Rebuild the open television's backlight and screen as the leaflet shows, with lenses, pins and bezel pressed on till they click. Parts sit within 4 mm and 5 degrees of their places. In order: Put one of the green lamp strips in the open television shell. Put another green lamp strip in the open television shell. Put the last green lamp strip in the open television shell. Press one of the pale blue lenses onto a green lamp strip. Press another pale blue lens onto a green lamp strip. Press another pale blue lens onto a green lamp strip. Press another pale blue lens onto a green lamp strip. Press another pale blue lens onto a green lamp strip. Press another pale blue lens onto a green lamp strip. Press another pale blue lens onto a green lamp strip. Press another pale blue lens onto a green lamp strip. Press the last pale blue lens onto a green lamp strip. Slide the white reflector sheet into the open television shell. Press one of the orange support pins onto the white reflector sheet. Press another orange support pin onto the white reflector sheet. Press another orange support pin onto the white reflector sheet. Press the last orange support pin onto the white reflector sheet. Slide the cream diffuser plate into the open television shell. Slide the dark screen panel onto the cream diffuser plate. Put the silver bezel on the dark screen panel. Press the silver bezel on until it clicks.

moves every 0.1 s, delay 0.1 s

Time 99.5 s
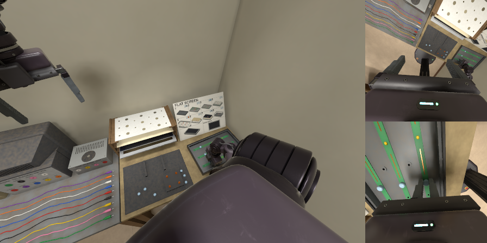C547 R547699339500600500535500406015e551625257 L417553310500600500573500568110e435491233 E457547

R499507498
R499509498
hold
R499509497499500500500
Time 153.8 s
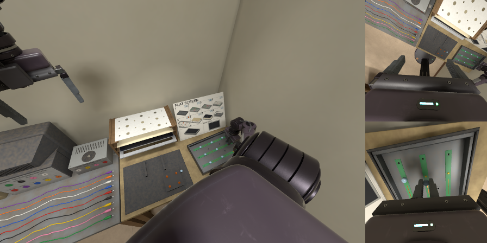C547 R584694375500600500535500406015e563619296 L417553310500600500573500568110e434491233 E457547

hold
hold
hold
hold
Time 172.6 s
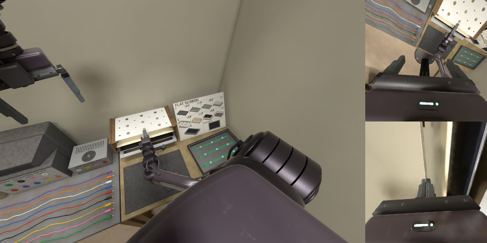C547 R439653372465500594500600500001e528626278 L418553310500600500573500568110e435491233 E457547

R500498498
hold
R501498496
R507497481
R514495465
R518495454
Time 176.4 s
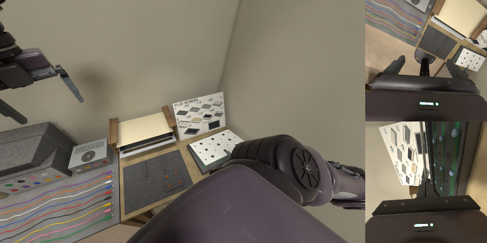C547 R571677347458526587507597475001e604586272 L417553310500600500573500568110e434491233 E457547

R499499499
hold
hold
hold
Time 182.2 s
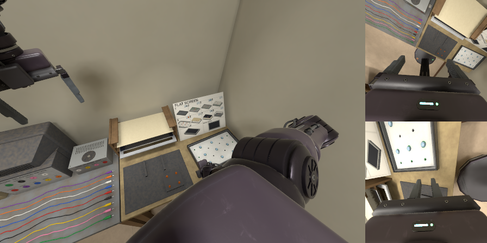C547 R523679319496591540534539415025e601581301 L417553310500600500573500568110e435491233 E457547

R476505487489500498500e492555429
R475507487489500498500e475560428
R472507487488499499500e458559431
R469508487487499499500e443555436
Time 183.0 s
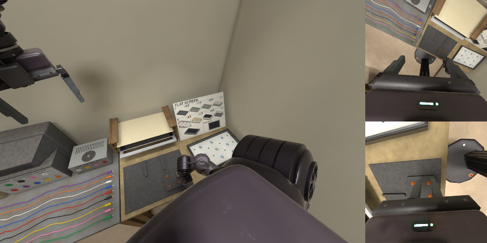C547 R498686309500600504535504406025e565620254 L417553310500600500573500568110e435491234 E457547

R492518495497500500500
hold
hold
hold
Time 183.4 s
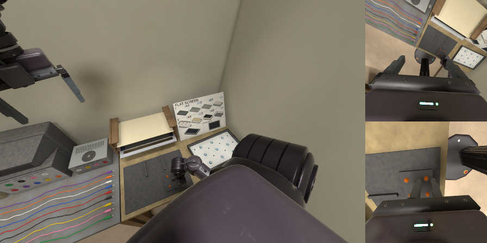C547 R495692308500600500535500406025e564621257 L417553310500600500573500568110e435491233 E457547

hold
hold
hold
hold
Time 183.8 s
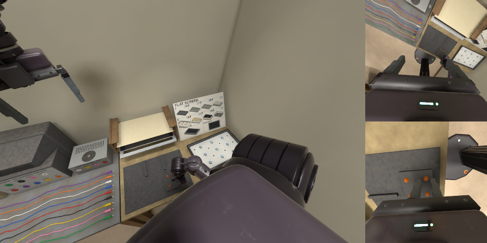C547 R495692308500600500535500406025e564621257 L417553310500600500573500568110e435491234 E457547

hold
hold
R500506499
R500513499
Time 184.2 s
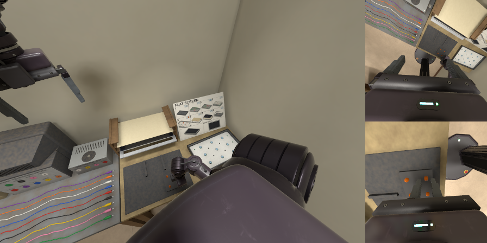C547 R495693308500600500535500406025e564621258 L417553310500600500573500568110e435491234 E457547

R500515499
R500512499
R501507499
hold
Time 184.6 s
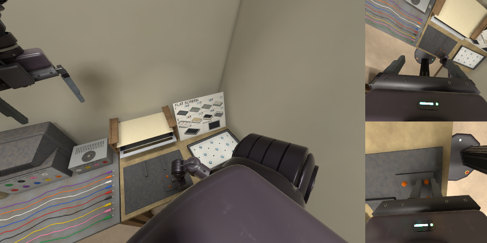C547 R495698308500600500535500406025e567621262 L417553310500600500573500568110e435491233 E457547

hold
R500499499500500500475
R500499499
hold
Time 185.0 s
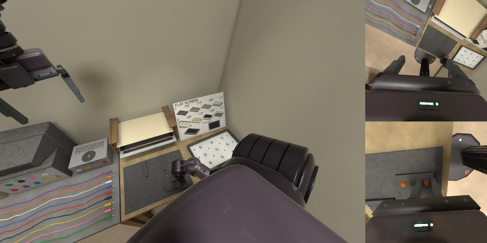C547 R495698308500600500535500406025e566621263 L417553310500600500573500568110e435491234 E457547

hold
hold
hold
hold
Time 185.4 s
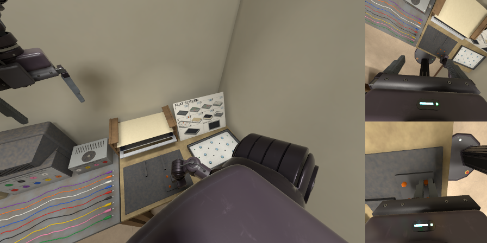C547 R495698308500600500535500406011e566621262 L417553310500600500573500568110e435491234 E457547

hold
R503482502
R509468508
R521475519500500500500
R533489529
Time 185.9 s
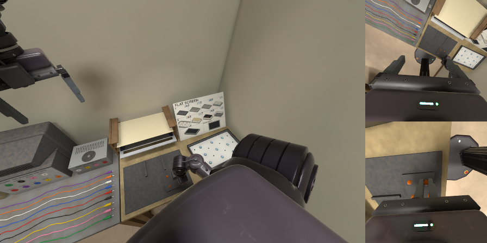C547 R500689313500600500535500406011e560622253 L417553310500600500573500568110e435491234 E457547

R538496535
R539499536
R539500536
R539499536
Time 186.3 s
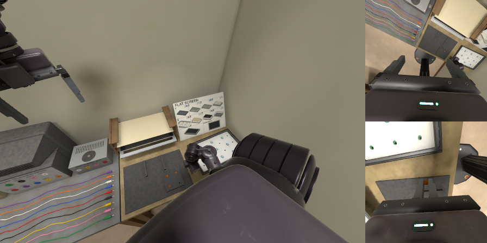C547 R517689328500600500535500406011e546624251 L417553310500600500573500568110e435491234 E457547

R539499535
R539499535
R539498535
R539498535
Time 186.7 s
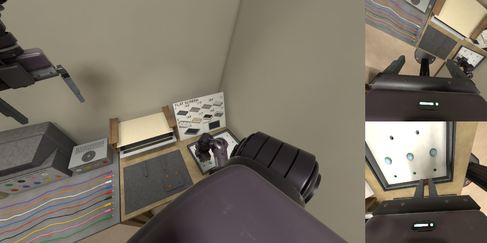C547 R534689344500600500535500406011e539627263 L417553310500600500573500568110e435491234 E457547

R539498535
R538498536
R538498535
R539498535
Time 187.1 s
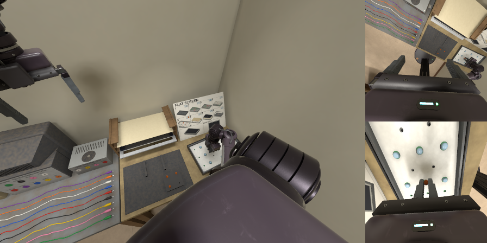C547 R551689360500600499535500406011e543627280 L417553310500600500573500568110e435491233 E457547

R539498535
R537500533
R529507526
R521513518
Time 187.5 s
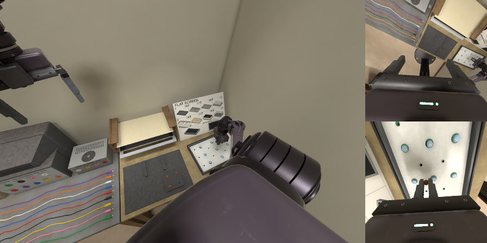C547 R566690375500600499535500406011e555622294 L417553310500600500573500568110e434491233 E457547

R511509508
hold
hold
hold
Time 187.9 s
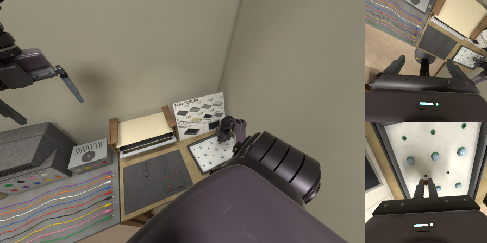C547 R569693377500600500535500406011e559620296 L417553310500600500573500568110e434491233 E457547

hold
hold
hold
R500499499
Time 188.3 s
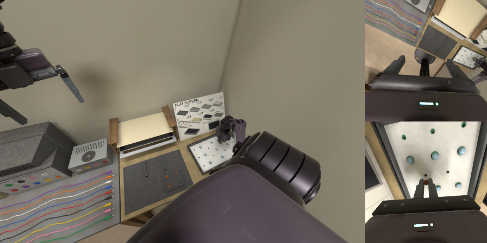C547 R569693377500600500535500406011e559620296 L417553310500600500573500568110e434491233 E457547

hold
hold
R504505500
R507511501
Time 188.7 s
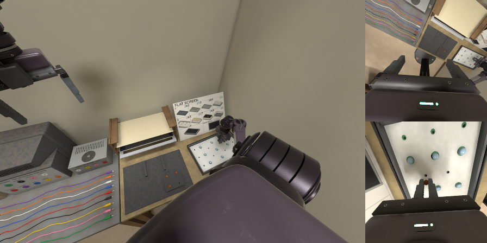C547 R570694378500600500535500406011e560619297 L417553310500600500573500568110e434491233 E457547

R505511500
R502508499
R500507498
R500508499
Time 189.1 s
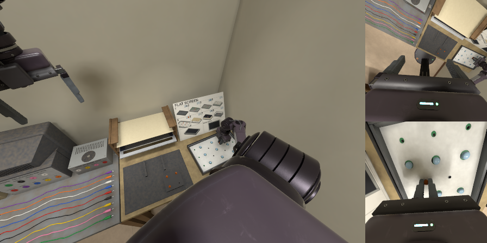C547 R571698378500600500535500406011e562618298 L417553310500600500573500568110e434491233 E457547

R500512499
R500514498
R500513498
hold
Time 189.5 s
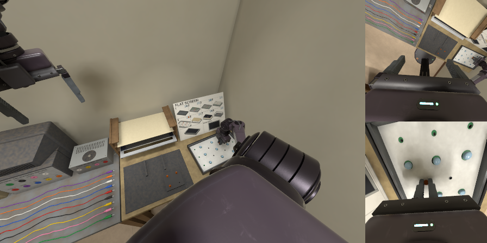C547 R571700380500600501535500407011e563618300 L417553311500600500573500568110e435491235 E457547

hold
hold
R500505499
R500500499500500501510
R500499499
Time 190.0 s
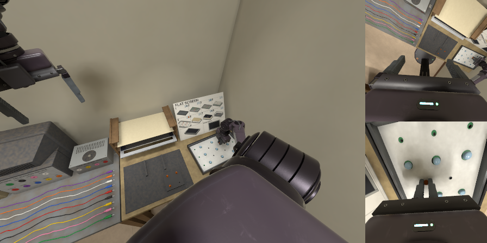C547 R571699379500600500535500406011e563618299 L417553310500600500573500568110e435491235 E457547

R500499499500500500500
hold
R499495497500500500503
R496479496
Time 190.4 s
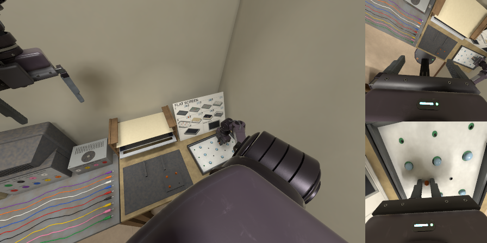C547 R571699378500600500535500406024e562618297 L417553310500600500573500568110e434491233 E457547

R491466493
R478473481e471514484
R465487468
R458495463
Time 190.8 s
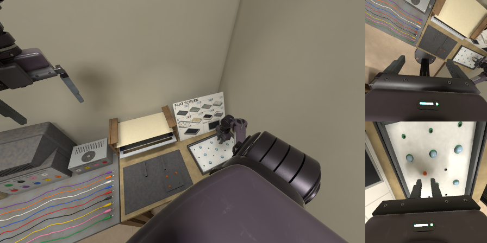C547 R564689372500600500535500406024e551624289 L417553310500600500573500568110e434491233 E457547

R458498463
R458500462
R458500463
R458500463
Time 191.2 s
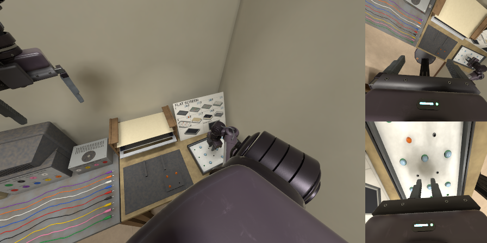C547 R546689357500600500535500406024e541627274 L417553310500600500573500568110e435491233 E457547

R458499464
R458499464
R459500463
R459500463
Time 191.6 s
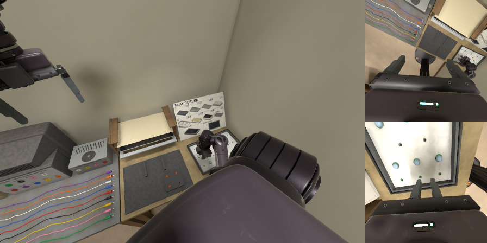C547 R527688341500600500535500406024e541626259 L417553310500600500573500568110e435491233 E457547

R459500464
R458500465
R458500464
R458499464
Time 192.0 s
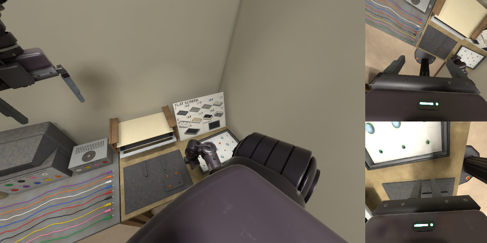C547 R509688326500600500535500406024e550624253 L417553310500600500573500568110e435491234 E457547

R458499463
R458500463
R459501464
R466506470
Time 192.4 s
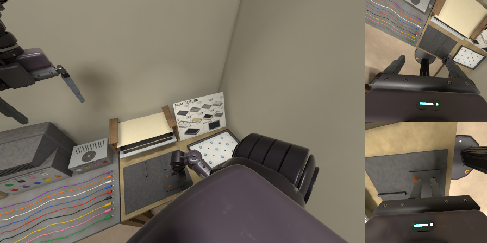C547 R490689310500600500535500406024e557624258 L417553310500600500573500568110e435491234 E457547

R475511478
R487508488
R496502495
hold
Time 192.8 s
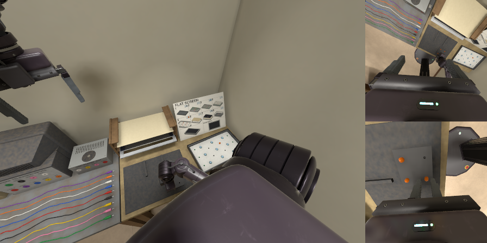C547 R481692303500600500535500406024e558624264 L417553310500600500573500568110e435491234 E457547

hold
hold
hold
R500500500
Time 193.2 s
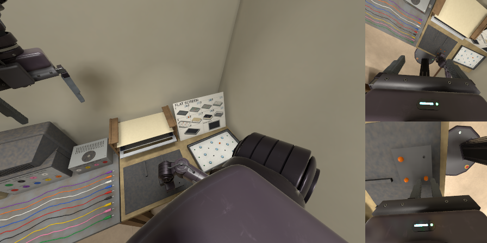C547 R481692303500600500535500406024e558624264 L417553310500600500573500568110e435491234 E457547

hold
hold
hold
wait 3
R501506499
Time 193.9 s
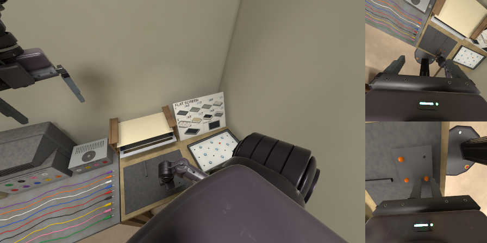C547 R481692303500600500535500406024e558624264 L417553310500600500573500568110e435491234 E457547

R501513499
R500514499
R500512499
R500507499
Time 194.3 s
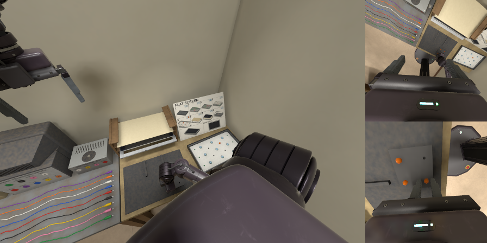C547 R481697303500600500535500406024e560624269 L417553310500600500573500568110e435491234 E457547

hold
R500499498
R500499498501500500476
hold
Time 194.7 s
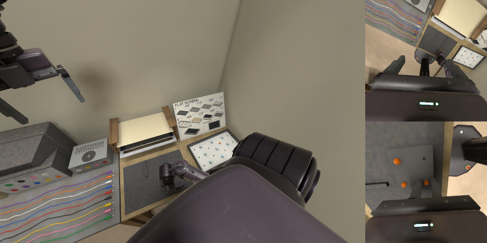C547 R481698303500600500535500406024e560624270 L417553310500600500573500568110e435491234 E457547

hold
hold
hold
hold
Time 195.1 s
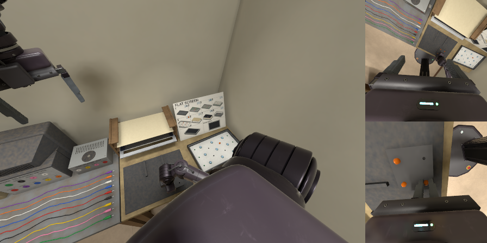C547 R481698303500600500535500406011e560624270 L417553310500600500573500568110e435491234 E457547

hold
hold
R504482501
R510468505
R525475514
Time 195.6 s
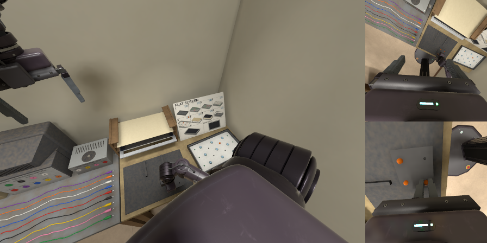C547 R483691304499600500535501406011e559624263 L417553310500600500573500568110e435491233 E457547

R538489523
R545497527
R545499528
R545500528
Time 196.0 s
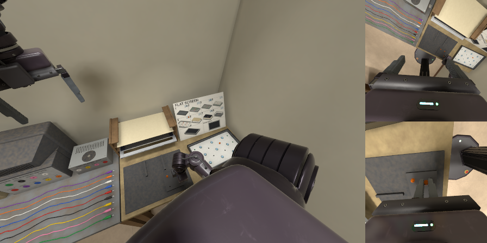C547 R501689316499600500535500406011e557622252 L417553310500600500573500568110e435491234 E457547

R545500528
R544499527
R544499527
R545499528
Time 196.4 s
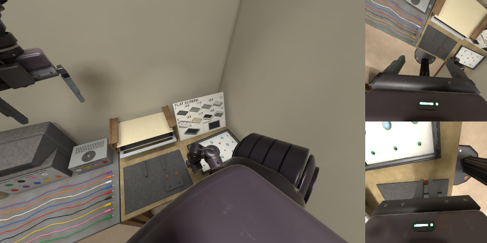C547 R521689328499600500536500407011e547624250 L417553310500600500573500568110e435491234 E457547

R545499528500500499500
R545499527
R545498527e487505527
R545498527e494504529
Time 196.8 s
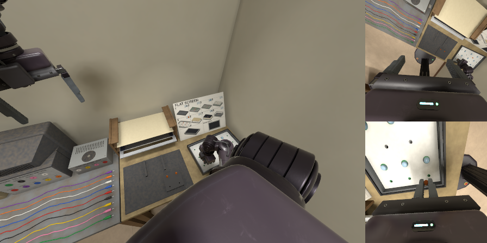C547 R541689340500600500536500407011e538626260 L417553310500600500573500568110e435491233 E457547

R545498527
R546498528
R545498528e516499532
R544498527
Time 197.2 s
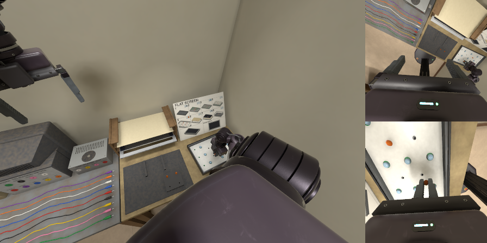C547 R560689353500600500536500407011e541627274 L417553310500600500573500568110e435491233 E457547

R542500526
R535507521
R525513513
R513509505
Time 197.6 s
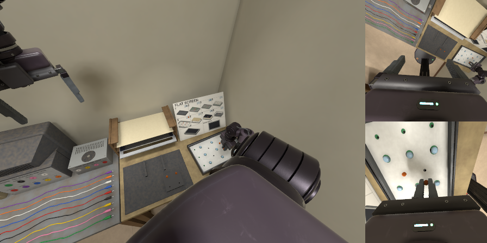C547 R575692362500600500536500407011e554624283 L417553310500600500573500568110e434491233 E457547

hold
hold
hold
hold
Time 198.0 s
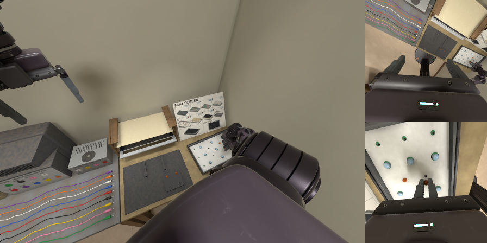C547 R576693363500600500536500407011e556624284 L417553310500600500573500568110e434491233 E457547

hold
hold
R500499499
hold
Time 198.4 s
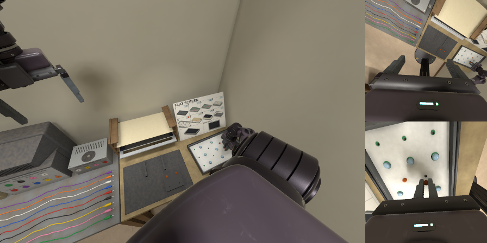C547 R576693363500600500536500407011e556624283 L417553310500600500573500568110e434491233 E457547

hold
hold
hold
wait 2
R503505499
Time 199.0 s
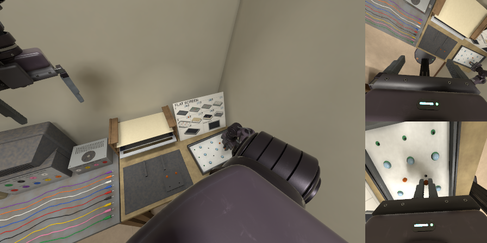C547 R576693363500600500536500407011e556624284 L417553310500600500573500568110e434491233 E457547

R505511500
R504511500
R502508499
R500507499
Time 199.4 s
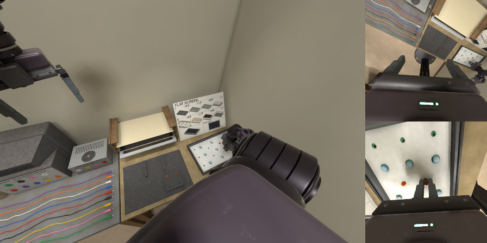C547 R578698363500600500535500407011e560623284 L417553310500600500573500568110e434491233 E457547

R500508499
R499512499
R499514498
R499513498
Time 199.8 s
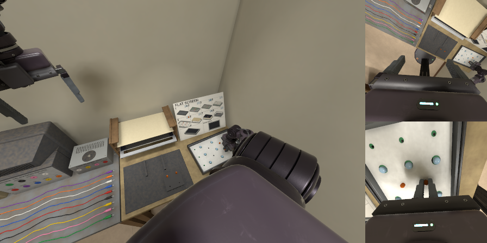C547 R578700364501600500536500407011e562622285 L417553310500600500573500568110e435491235 E457547

hold
R499511498
hold
R499510498
R499505499
R500500499499500501510
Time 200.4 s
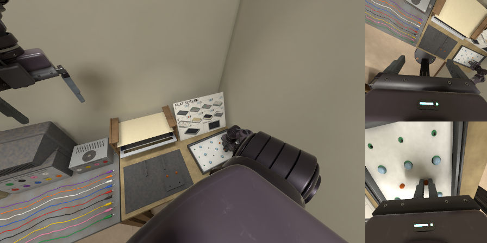C547 R578700364501600501536500407011e562623285 L417553311500600500573500568110e435491235 E457547

R500499499
hold
hold
R500499499501500500500
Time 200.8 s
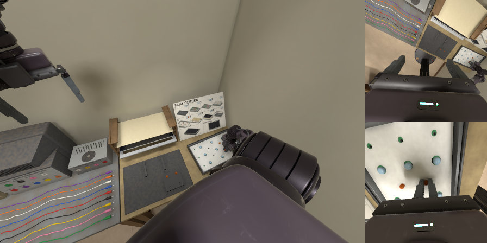C547 R578699363500600499535499407019e561623284 L417553310500600500573500568110e435491233 E457547

hold
R499496499
R497481498
R492468495500500500503
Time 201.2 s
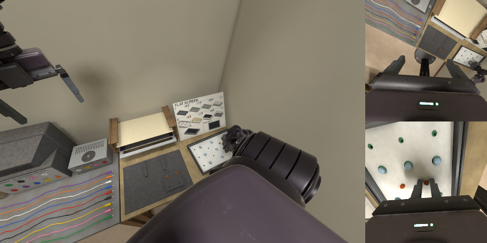C547 R577698363500600500536500407021e559623284 L417553310500600500573500568110e434491233 E457547

R478473488
R463485481
R454493478
R453497477
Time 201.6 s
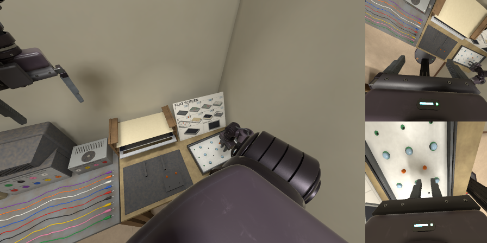C547 R566688358500600500536500407024e544627278 L417553310500600500573500568110e434491233 E457547

R454500476
R454500477
R454500477
R454500477
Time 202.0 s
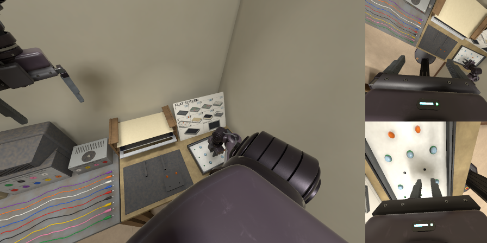C547 R545688348500600500536500407024e538627266 L417553310500600500573500568110e435491233 E457547

R454500477
R454499477
R454499477
R454500477
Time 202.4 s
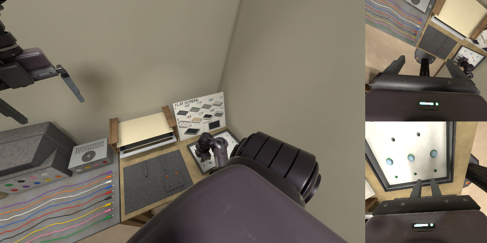C547 R525688338500600500536500407024e541626257 L417553310500600500573500568110e435491234 E457547

R454500477
R454499477
R454499477
R456501478
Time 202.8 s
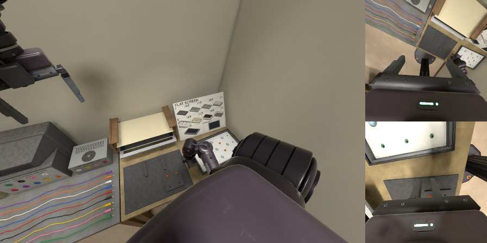C547 R505688329500600500535500406024e547625257 L417553310500600500573500568110e435491234 E457547

R463506482
R472510486
R486508492
R496502497
